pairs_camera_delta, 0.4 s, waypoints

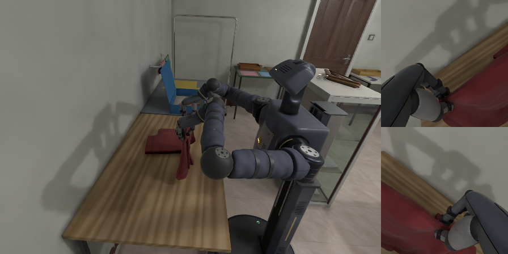R -22 -54 1118, -19 89 41, -98 -15 -12, 4, tips 17 31 124, 21 50 125, 7 50 125, -13 48 122, -28 49 109. L -31 39 956, -17 80 57, 98 22 -1, 3, tips 15 -34 125, 21 -51 126, 4 -51 126, -13 -49 122, -27 -49 109. Base. Camera 1607, 4 -87 -50

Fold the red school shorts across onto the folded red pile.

R: position x=+0 y=+0 z=+0 grip=-4 thumb thumb_x=+4 thumb_y=+41 thumb_z=-21 index index_x=-3 index_y=-24 index_z=-13 middle middle_x=-2 middle_y=-11 middle_z=-5 ring ring_x=+0 ring_y=+0 ring_z=+0 little little_x=+0 little_y=+1 little_z=+0 | L: position x=+0 y=+0 z=+0 grip=-3 thumb thumb_x=+5 thumb_y=-43 thumb_z=-22 index index_x=-3 index_y=+26 index_z=-13 middle middle_x=+1 middle_y=+13 middle_z=-7 ring ring_x=+0 ring_y=+1 ring_z=-1 little little_x=+0 little_y=+0 little_z=+0 | base forward=+0 left=+0 turn_left=+0.0
